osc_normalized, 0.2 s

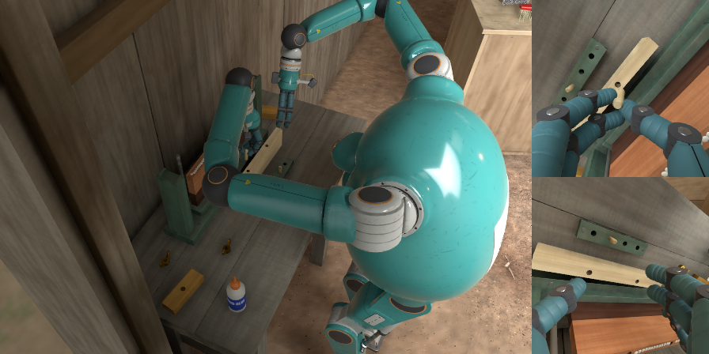R 405 -171 193, -6 44 -90, -41 81 42, 60, tips 0 -43 146, 12 32 147, -12 34 147. L 456 -28 176, -2 0 -100, 84 55 -2, 0, tips 0 7 145, 12 -11 147, -12 -2 144. Base. Camera -11 824 1162, 28 -60 -75, -91 -42 0

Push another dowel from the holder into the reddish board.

[-0.015, 0.085, -0.142, -0.181, -0.057, 0.133, 0.38, 0.000, 0.044, 0.000, 0.000, -0.044, 0.000, 0.000, -0.051, 0.001, 0.176, 0.138, 0.205, 0.004, 0.017, 0.144, 1.00, 0.000, 0.000, 0.000, 0.000, 0.000, 0.000, 0.000, 0.000, 0.000, 0.000, 0.000, 0.000]
